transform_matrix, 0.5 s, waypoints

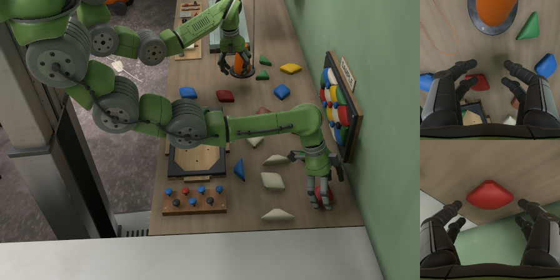R 693 -224 817, 30 -21 -93, 56 83 0, 99, tips 18 -57 146, 18 58 147, -18 58 147, -18 -58 147. L 503 377 868, 9 4 -100, 96 -27 7, 46, tips 18 31 147, 18 -31 147, -18 -31 147, -18 31 146. Base. Camera 352 -922 1704, 2 74 -68, 99 -8 -6
right matrix: -0.770 0.562 0.303 0.693 0.521 0.827 -0.211 -0.224 -0.369 -0.005 -0.929 0.817; gripper: 0.099; thumb: 0.018 -0.057 0.146; index: 0.018 0.058 0.147; middle: -0.018 0.058 0.147; ring: -0.018 -0.058 0.147
left matrix: 0.266 0.960 0.086 0.503 0.962 -0.270 0.037 0.377 0.059 0.073 -0.996 0.868; gripper: 0.046; thumb: 0.018 0.031 0.147; index: 0.018 -0.031 0.147; middle: -0.018 -0.031 0.147; ring: -0.018 0.031 0.146
base: 0.000 0.000 0.000

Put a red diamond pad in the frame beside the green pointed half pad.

right matrix: -0.769 0.561 0.307 0.693 0.520 0.828 -0.211 -0.224 -0.372 -0.003 -0.928 0.804; gripper: 0.086; thumb: 0.018 -0.051 0.147; index: 0.018 0.052 0.147; middle: -0.018 0.049 0.147; ring: -0.018 -0.049 0.147
left middle: -0.018 -0.031 0.146
